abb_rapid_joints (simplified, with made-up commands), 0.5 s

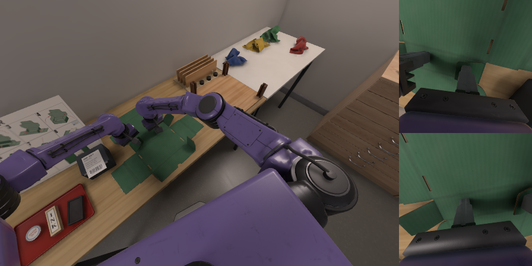R joints 83 -4 58 40 -51 -72 42, 617 -17 16, 7 2 -100, -34 94 0, 0. L joints 87 25 67 75 -64 -64 83, 578 95 37, 7 -19 -98, -33 92 -21, 0. Torso joints 770. Base. Camera 111 -31 692, 48 -24 -84, -45 -89 0
T_ROB_R: MoveAbsJ [83.0,-3.7,58.3,40.0,-51.5,-72.0,42.3], v10, fine, tool0;
T_ROB_R: g_MoveTo 0.0;
T_ROB_L: MoveAbsJ [86.8,25.4,66.6,74.9,-63.9,-63.6,83.3], v10, fine, tool0;
T_ROB_L: g_MoveTo 0.0;
Set_torso [770.5];
Set_base [0.0,0.0,0.0];

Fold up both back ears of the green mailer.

T_ROB_R: MoveAbsJ [87.0,-2.1,59.8,40.7,-45.8,-79.8,42.6], v80, fine, tool0;
T_ROB_R: g_MoveTo 0.1;
T_ROB_L: MoveAbsJ [92.7,19.2,65.3,71.4,-56.3,-79.6,91.5], v100, fine, tool0;
Set_torso [771.7];
